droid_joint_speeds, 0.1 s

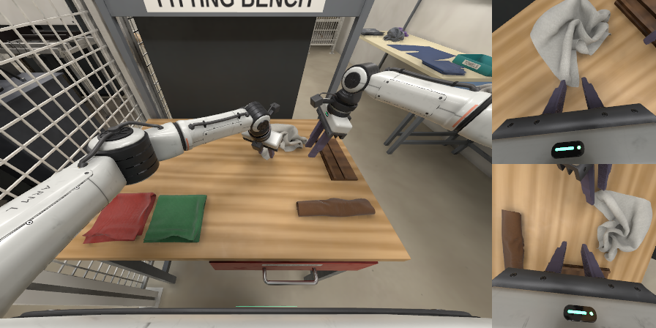R joints 88 39 -91 73 94 -80 -58, 585 -239 958, 8 14 -99, 100 1 8, 37. L joints 78 -2 -89 54 66 -60 31, 631 -85 896, 38 -22 -90, -50 -87 0, 40. Torso joints 407. Base. Head 0 49. Camera 148 0 1374, 66 0 -75, 0 -100 0

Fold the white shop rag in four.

[0.00, 0.00, 0.00, 0.00, 0.00, 0.00, 0.00, 0.71, 0.08, -0.04, 0.03, 0.01, 0.01, -0.19, 0.19, 0.61, 0.000, 0.000, 0.000, 0.00, 0.00, 0.00]
